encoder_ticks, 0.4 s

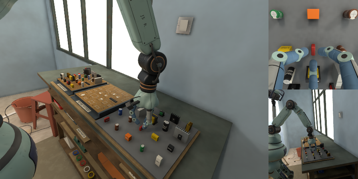R joints 21 34 112 5 27 -85, 416 -167 857, 0 0 -100, 51 86 0, 24, tips 0 -20 146, 17 10 146, -17 10 146. Torso joints 291. Base. Camera 64 -404 1197, 69 59 -42, 68 -73 9
2285,2439,3320,2104,2360,1086,24,0,-20,146,17,10,146,-17,10,146,291,0,0,2048

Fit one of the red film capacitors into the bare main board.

2285,2461,3319,2112,2337,1076,20,0,-19,146,16,9,146,-15,9,146,291,0,0,2048
